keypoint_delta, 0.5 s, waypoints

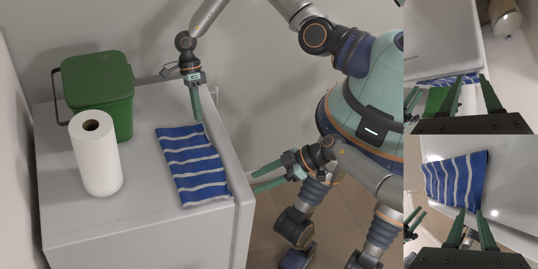R -2 1067 1050, 16 83 -54, -22 56 80, 26. L 162 1068 802, -79 62 -2, 3 0 -100, 40. Camera 1113, 1 74 67, 100 -1 0

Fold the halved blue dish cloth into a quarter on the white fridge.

R499485503499500501499500501 L499499499502501502502500502
